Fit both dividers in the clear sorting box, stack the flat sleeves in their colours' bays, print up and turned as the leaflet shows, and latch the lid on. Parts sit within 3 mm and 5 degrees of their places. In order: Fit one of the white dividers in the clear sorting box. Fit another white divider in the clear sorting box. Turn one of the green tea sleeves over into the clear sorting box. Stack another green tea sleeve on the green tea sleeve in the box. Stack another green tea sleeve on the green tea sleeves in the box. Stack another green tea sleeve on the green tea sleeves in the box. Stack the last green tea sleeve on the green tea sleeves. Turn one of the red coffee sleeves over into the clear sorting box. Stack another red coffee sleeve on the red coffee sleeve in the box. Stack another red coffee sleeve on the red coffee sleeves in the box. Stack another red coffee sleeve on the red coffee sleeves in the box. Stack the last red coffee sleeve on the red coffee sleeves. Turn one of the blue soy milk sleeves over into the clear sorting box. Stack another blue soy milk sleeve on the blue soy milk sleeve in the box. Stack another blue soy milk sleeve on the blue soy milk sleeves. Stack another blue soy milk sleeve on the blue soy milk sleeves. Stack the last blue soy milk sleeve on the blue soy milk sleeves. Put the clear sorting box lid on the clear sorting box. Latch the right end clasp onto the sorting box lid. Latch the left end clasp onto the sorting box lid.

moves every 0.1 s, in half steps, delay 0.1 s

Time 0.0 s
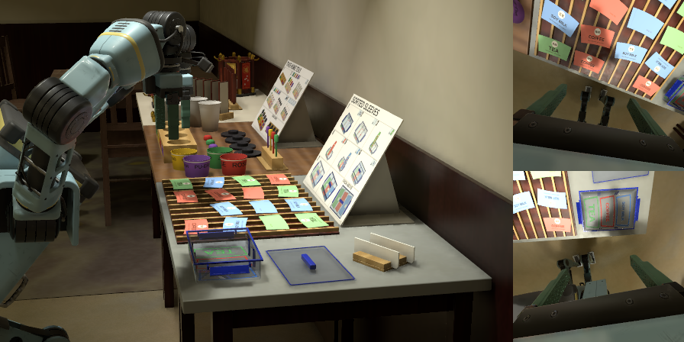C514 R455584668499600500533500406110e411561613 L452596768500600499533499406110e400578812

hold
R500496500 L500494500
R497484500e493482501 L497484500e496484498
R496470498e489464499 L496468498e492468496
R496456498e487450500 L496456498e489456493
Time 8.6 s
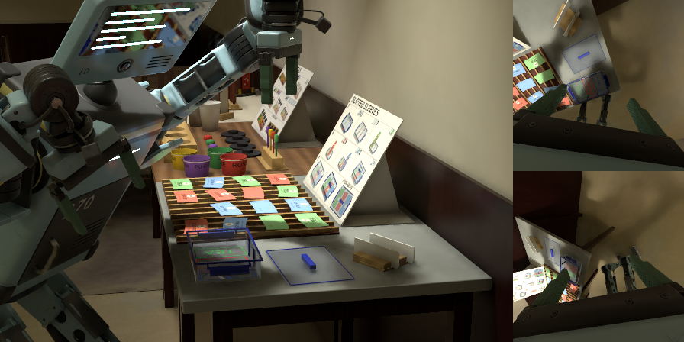C514 R447592559528590534433544440110e371589529 L513560641499600499458499409110e498541707

R570528562490484503500e582486501
R566526563487484503500e583484505
R559524561487486503500e577474510
R551524557484486502500e568474512
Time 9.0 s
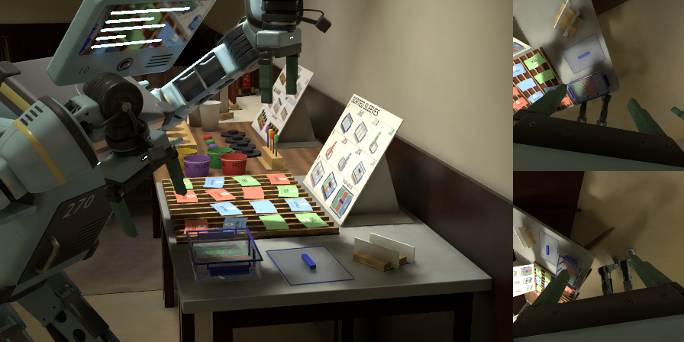C514 R463598573522593530440537429110e390586529 L513559641499600499458499409110e498540707

R544522555483486501500e564468516
R538520551483488501500e562466520 Le500498503
R535520547481490502500e556464522
R530520540481490502500e553464524
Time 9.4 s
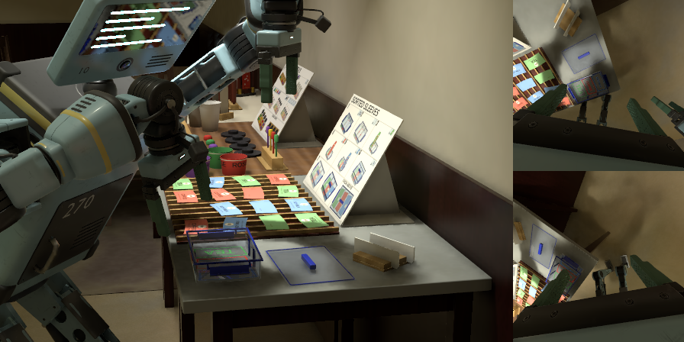C514 R472603584517596520447526419110e404579533 L513559641499600499458499409110e498540707

R526516536482490499500e544466523
R522516531482492499500e539468523
R517516525483492501500e533470522
R516514520484494500500e530474522
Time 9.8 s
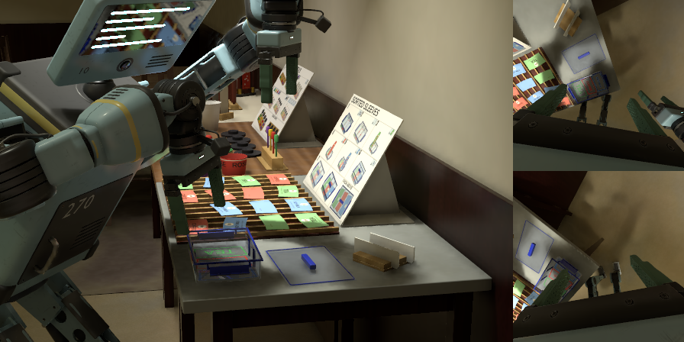C514 R478607592515599507453513413110e414572538 L513559641499600499458499409110e498540707

R514510517487496500500e522474518
R508510514489496499500e518478516
R507508509492496499500e514482514
R506506508492496499500
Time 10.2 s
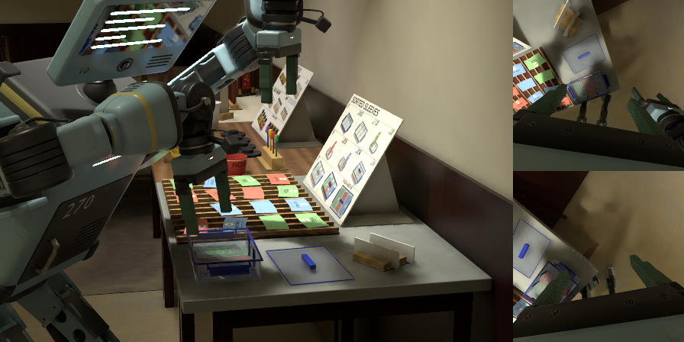C514 R481610596515599497457504410110e420566542 L513559641499600499458499409110e498540707

R504504505494498499500
R502502503
hold
R503500500498500501500
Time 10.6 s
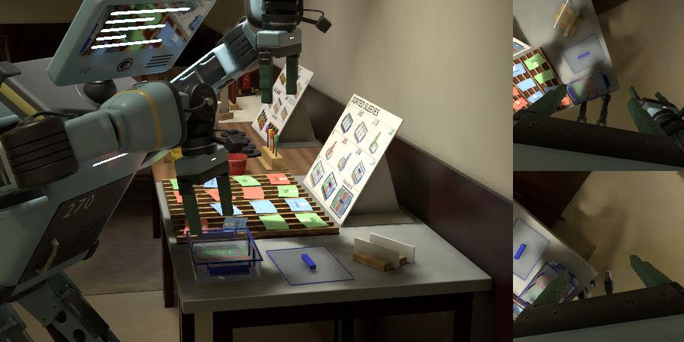C514 R482611597516599493458501409110e422565544 L513559641499600499458499409110e498540707

hold
R500500500
hold
hold
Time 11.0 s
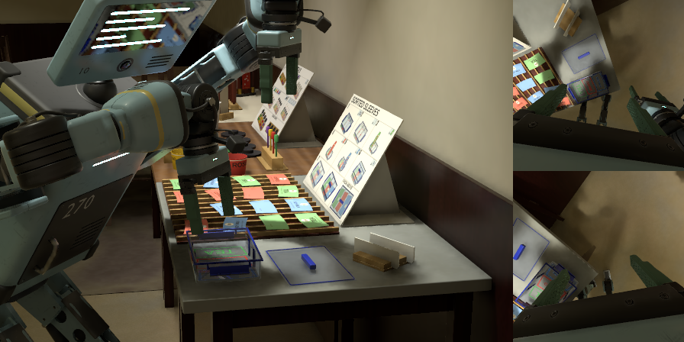C514 R482611597515599493458500409110e422564544 L513559641499600499458499409110e498540707

L501500502
L512508506500502500500
L532524515499506498500
L558546528497512500500e526524536
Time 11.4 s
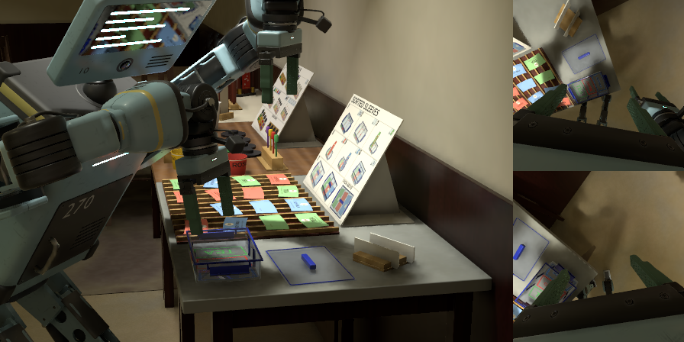C514 R482611597515599493458500409110e422564544 L514560641499600499458499409110e499541708

L579568544497518500500e532532553
L591588560499522498500e535544567
L597606573500526497500e536552577
L593616584502530499500e531556580
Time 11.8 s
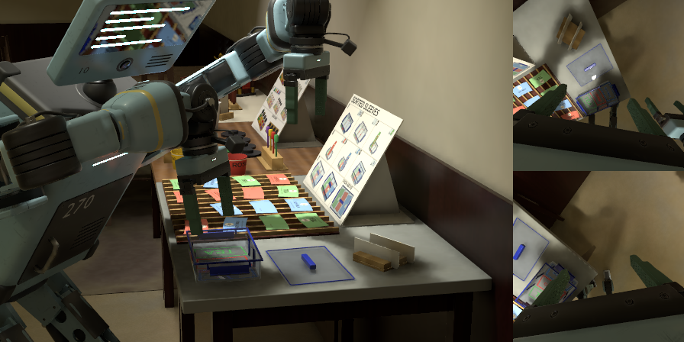C514 R482611597515599493458500409110e422564544 L530574650500600498447498415110e505548718

L582620590502530499500e525558582
L566618588503528500500e516554577
L547602578503524500500e508542565
L529578562503520500500e504534550
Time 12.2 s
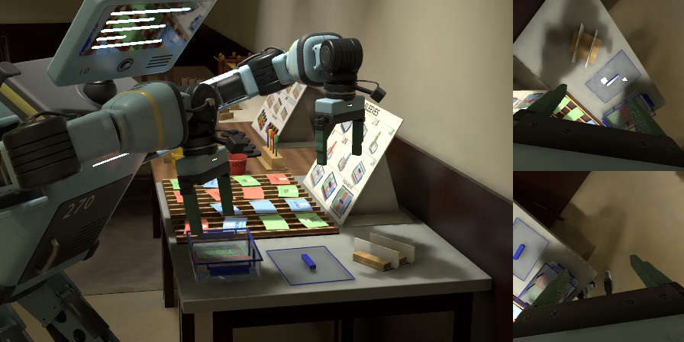C514 R482611597515599493458500409110e422565544 L548599669500600499430499428110e511560735

L517548540503514500500e501522533
L507522518
hold
L499500498
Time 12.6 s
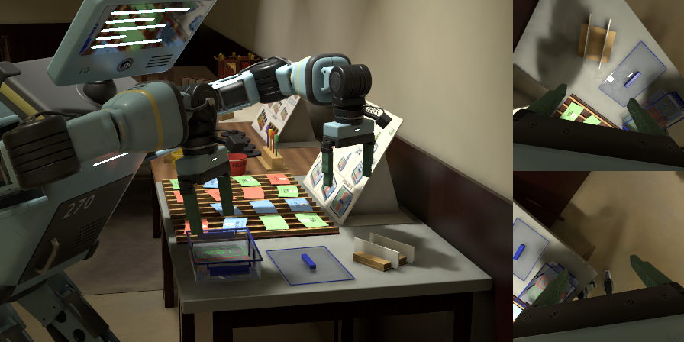C514 R482611597515599493458500409110e422564544 L552611678500600500423500436110e511565743

hold
L500500500500500500460
L508510491500500500460
L518524475500500500460
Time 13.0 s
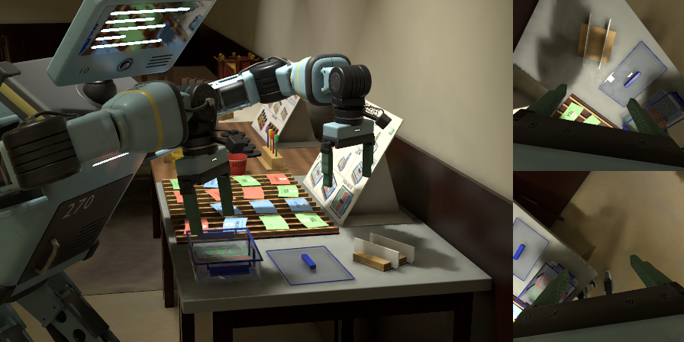C514 R482611597515599493458500409110e422564544 L552611678500600500423500436108e511565743

L533546455500500500460
L547564440497500500460
L548576436497500500466
L545578441
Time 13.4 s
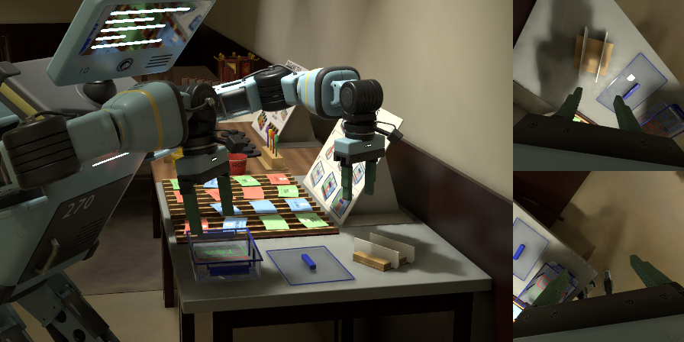C514 R482611597515599493458500409110e422564544 L558620670500600500423500436050e514570732

L532566459e504532441
L515552480
L506530495
hold
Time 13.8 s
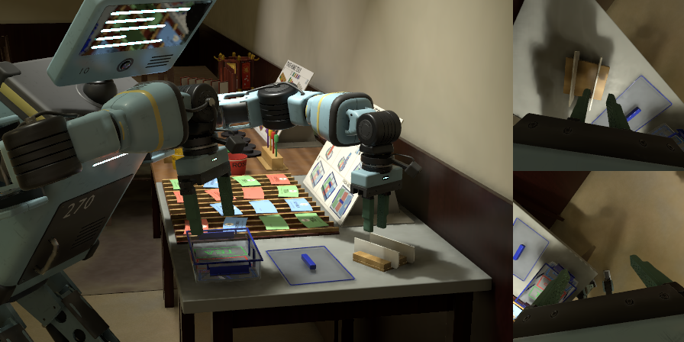C514 R482611597515599493458500409110e422564544 L565634661500600499423499436030e515577720

L500500500
hold
hold
hold
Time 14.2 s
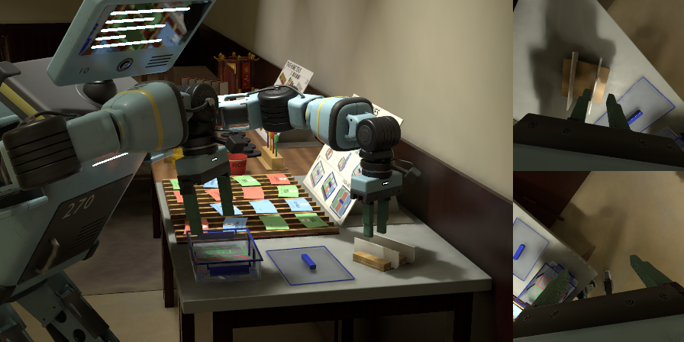C514 R482611597515599493458500409110e422564544 L565636661500600499423500436030e515578720

hold
L505514506
L509530511500498500500
L506540508
L501538502500500500494
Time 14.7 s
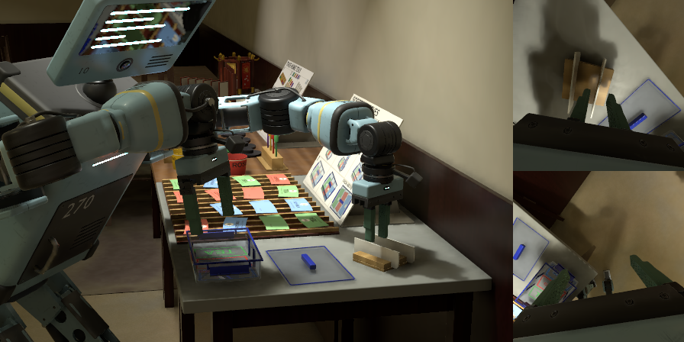C514 R482611597515599493458500409110e422564544 L566640662500600499424500435030e516580720

L500534500
L500530500500500500494
L502516499500500500494
hold
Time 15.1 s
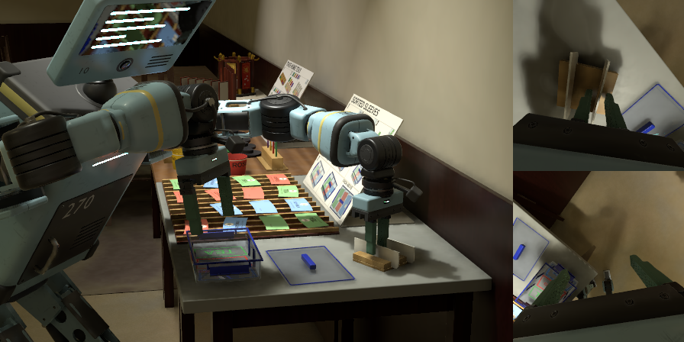C514 R482611597515599493458500409110e422564544 L567647662500600499424500435018e516584720

L500500500500500500494
hold
L500500500500500500496
hold
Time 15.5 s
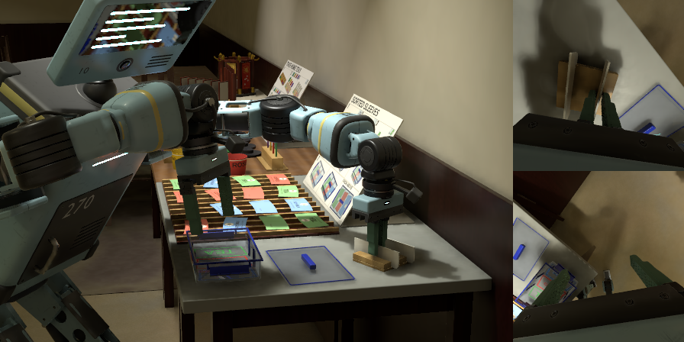C514 R482611597515599493458500409110e422564544 L567647662500600499424500436007e516584720

L500500500500500500497
hold
hold
L500478500
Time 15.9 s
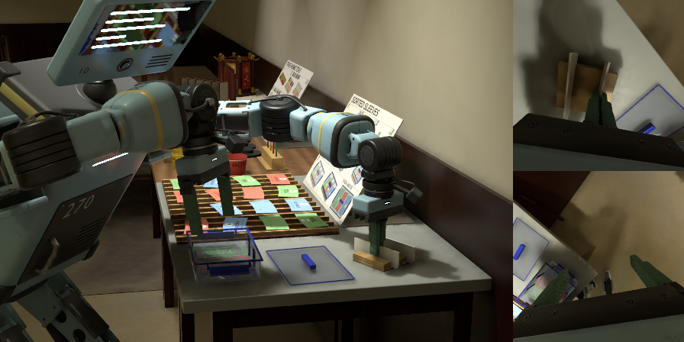C514 R482611597515599493458500409110e422564544 L567647662500600499424500436002e516584720

L497454500500500500497e497470505
L484426502500494500500e497454515
Re500500500 L465416505500488500500e495450529
L435436506500478500504e494458551
